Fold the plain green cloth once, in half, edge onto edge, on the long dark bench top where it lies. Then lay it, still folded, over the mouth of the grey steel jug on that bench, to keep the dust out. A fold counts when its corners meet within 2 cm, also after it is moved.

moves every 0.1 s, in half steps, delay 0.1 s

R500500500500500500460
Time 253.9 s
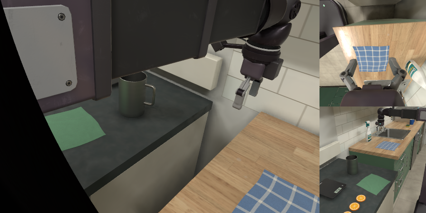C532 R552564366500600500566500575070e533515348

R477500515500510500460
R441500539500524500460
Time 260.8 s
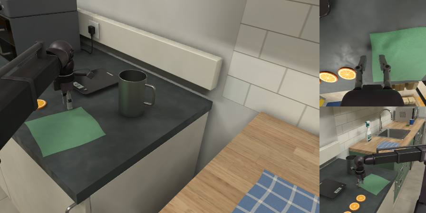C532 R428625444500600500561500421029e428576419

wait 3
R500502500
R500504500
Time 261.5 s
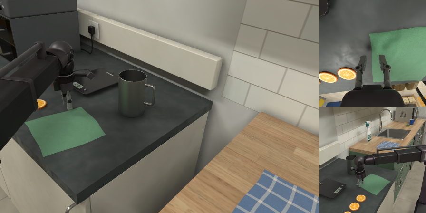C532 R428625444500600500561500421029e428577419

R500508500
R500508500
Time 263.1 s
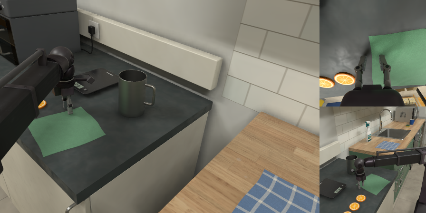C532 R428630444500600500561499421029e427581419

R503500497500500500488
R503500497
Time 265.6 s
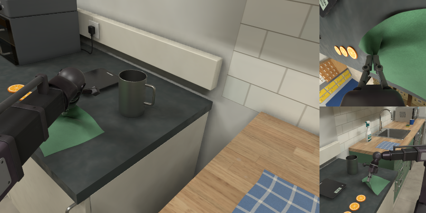C532 R430621427465581546549558435002e444581379

R547498456
R551504459497500497500
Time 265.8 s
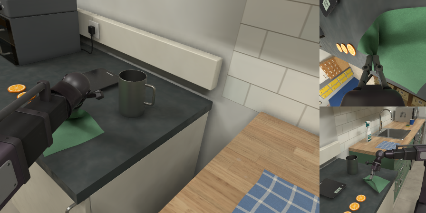C532 R435620421463579549548561437002e448581373

R555514463491500492500
R557520467482500487500
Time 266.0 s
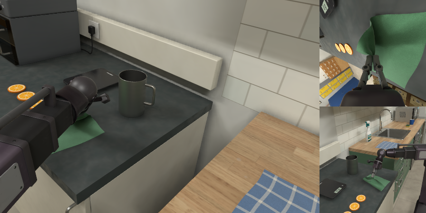C532 R441620416463580548548560437002e452581369

R548526478476500482500
R536528486471500478500
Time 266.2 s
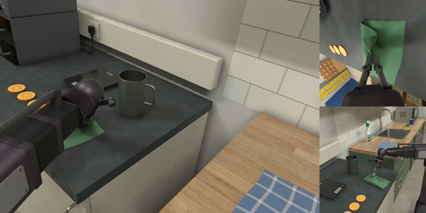C532 R447622413467584543551554433002e456581368

R519526496470500477500
R508520499473500480500
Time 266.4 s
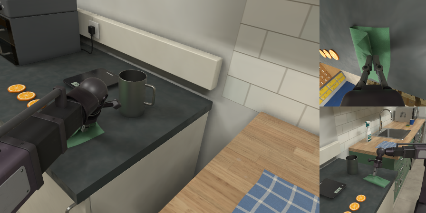C532 R451625411474590534555543428002e457581370

R503512500483500486500
hold
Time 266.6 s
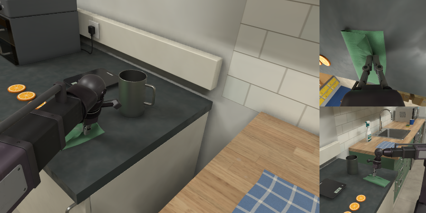C532 R452628411481595524558531424002e455581375

R500500500
hold
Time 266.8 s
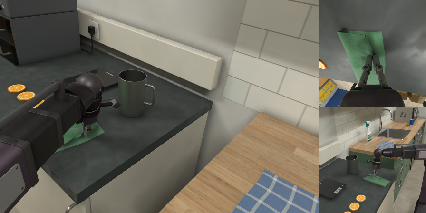C532 R452628411484596522558527424002e454581376

R500500500500500500527
R501500498
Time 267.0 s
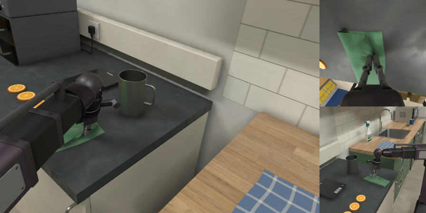C532 R452628411484596522558527424002e454581376

R504500495
R505500494
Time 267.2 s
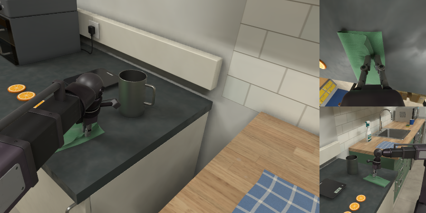C532 R452628411484596522558527424014e454581376

R504500493
R502500494
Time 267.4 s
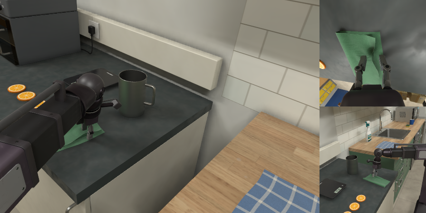C532 R453628410484596522558527424029e455581375

hold
hold
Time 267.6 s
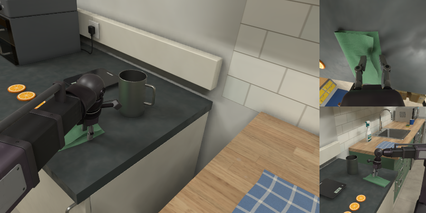C532 R453628409484596522558527424029e455581374

hold
R501500498
R504500495496500499500
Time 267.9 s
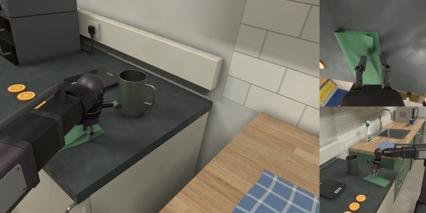C532 R453628409484596522558527424029e455581374

R506502492494500498500
R506504492491500495500
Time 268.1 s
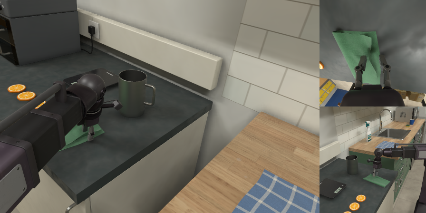C532 R454628409484597520559525423029e456581374

R506506492485500490500
R505506494482500484500
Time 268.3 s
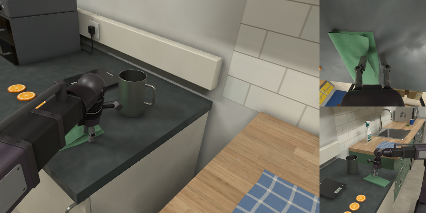C532 R455629407487598516559521422029e456581375

R504506495480500483500
R501504498480500486500
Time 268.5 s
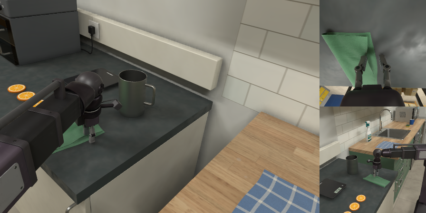C532 R455630407493599509560512421028e454581378

R500502500486500491500
R499500502492500494500
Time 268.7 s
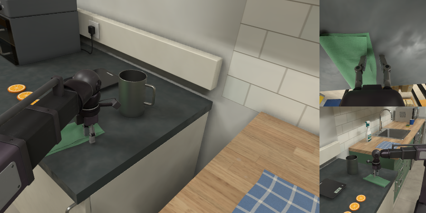C532 R455630407498600502561503421029e452581381

hold
hold
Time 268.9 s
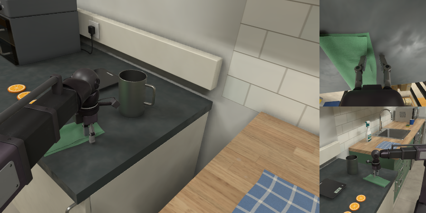C532 R455630407500600500561501421029e451581382

hold
R501498498
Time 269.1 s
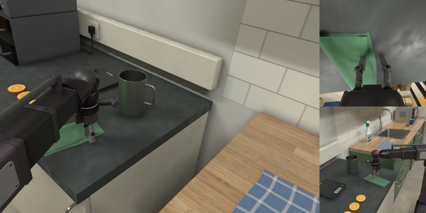C532 R455630407500600500561501421029e451581383

R501486498e500486500
R500474500e499472502
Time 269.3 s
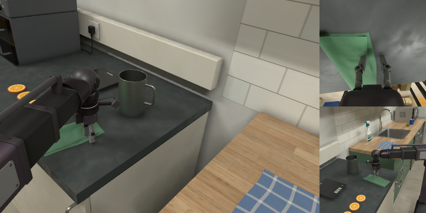C532 R455629407500600500561501421029e451581382

R500470500e499470502
R500480500e499480502
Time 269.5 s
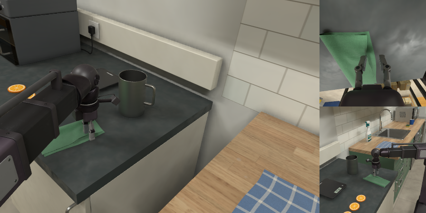C532 R455626407500600500561500421029e451578382

hold
hold
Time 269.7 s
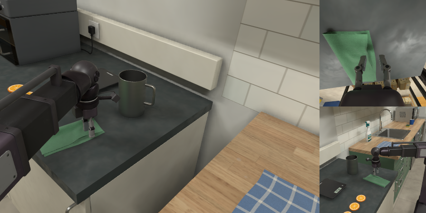C532 R455624407500600500561500421029e451576382

R499500502500498500500
R500500506500484500500
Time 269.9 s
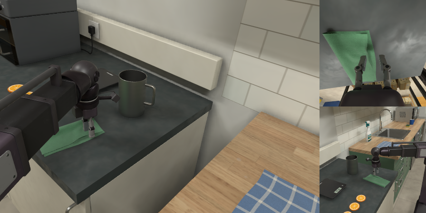C532 R455625407500600500561500421029e451576382

R502500513500468500500
R503500521500450500500
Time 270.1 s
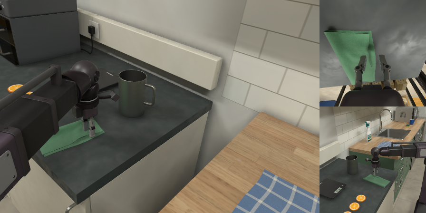C532 R456625408500600500567500426029e451576383

R503500524500438500500
R504500527500432500500
